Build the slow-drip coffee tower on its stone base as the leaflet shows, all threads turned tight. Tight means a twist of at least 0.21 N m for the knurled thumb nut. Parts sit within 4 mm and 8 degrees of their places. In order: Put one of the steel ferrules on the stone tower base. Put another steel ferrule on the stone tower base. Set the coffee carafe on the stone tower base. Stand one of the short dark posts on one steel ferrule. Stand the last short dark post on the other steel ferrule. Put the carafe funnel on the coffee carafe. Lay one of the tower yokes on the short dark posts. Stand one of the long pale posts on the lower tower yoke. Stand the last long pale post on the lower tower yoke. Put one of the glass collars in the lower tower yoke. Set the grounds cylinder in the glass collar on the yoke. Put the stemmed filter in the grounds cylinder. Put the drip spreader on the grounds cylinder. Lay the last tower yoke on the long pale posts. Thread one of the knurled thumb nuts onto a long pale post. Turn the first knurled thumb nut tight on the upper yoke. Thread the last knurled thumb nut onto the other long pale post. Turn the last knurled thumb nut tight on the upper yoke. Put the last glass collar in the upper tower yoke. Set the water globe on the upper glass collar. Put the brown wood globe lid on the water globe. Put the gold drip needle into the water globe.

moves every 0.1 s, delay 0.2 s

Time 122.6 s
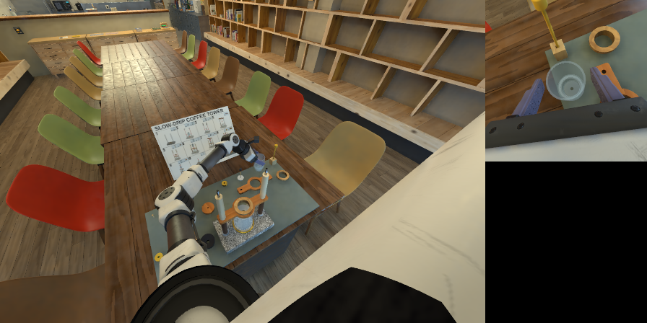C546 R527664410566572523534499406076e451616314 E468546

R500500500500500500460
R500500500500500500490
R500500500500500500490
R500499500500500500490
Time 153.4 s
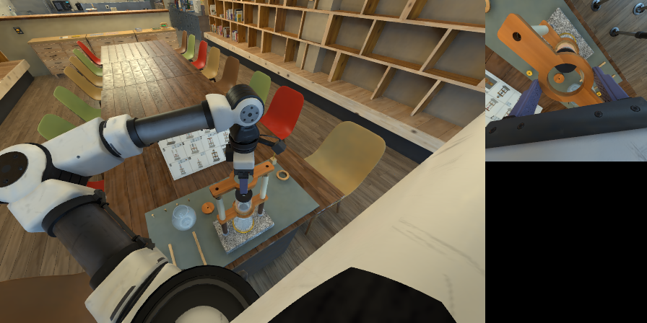C546 R503600326500600500500500400083e420555291 E468546

hold
hold
R500507500
R500514500
R500516500
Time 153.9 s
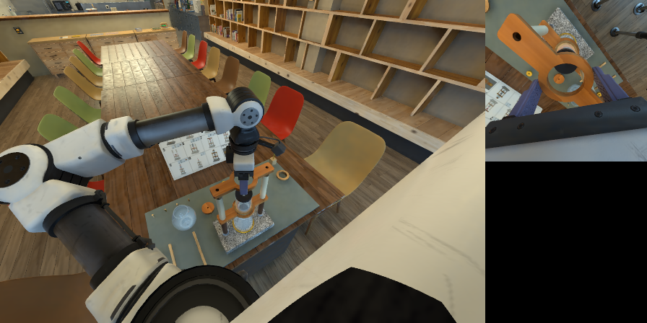C546 R503602326500600500500500400083e420556292 E468546

R500512500
R500507500
hold
hold
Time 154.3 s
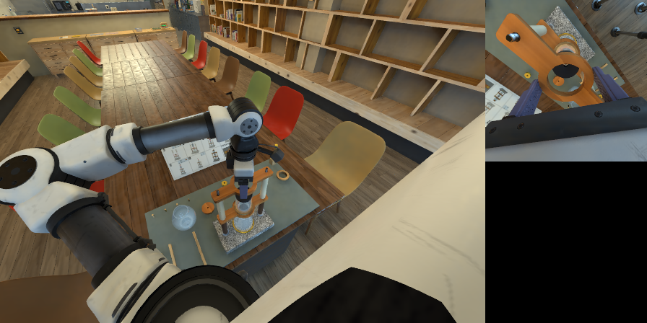C546 R503607326500600500500500400083e419558292 E468546

hold
R500500500500499500512
hold
hold
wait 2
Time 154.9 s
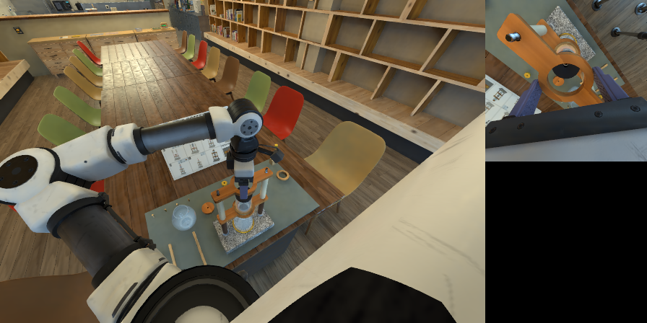C546 R503607326500600500501500400083e419558292 E468546

hold
R500495500
R499486499
R491481496500497500460
